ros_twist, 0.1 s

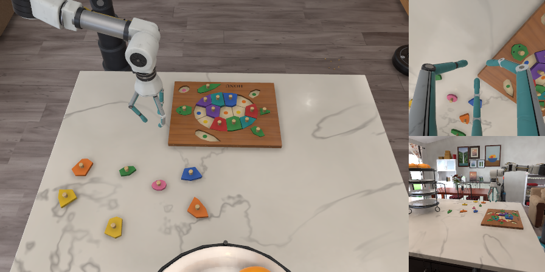R 130 -784 96, 0 1 -100, 99 -12 0, 50, tips 0 -31 200, 28 16 199, -27 16 200. Base. Camera 114 -1564 1013, 14 58 -80, 97 -24 0

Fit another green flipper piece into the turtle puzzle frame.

twist: {linear: {x: -0.189, y: -0.191, z: -0.005}, angular: {x: -0.01, y: -0.01, z: 0.32}}
gripper: {position: 0.050}
thumb: {thumb_x: 0.000, thumb_y: 0.000, thumb_z: 0.000}
index: {index_x: 0.000, index_y: 0.000, index_z: 0.000}
middle: {middle_x: 0.000, middle_y: 0.000, middle_z: 0.000}
cmd_vel: {linear: {x: 0.000, y: 0.000}, angular: {z: 0.00}}
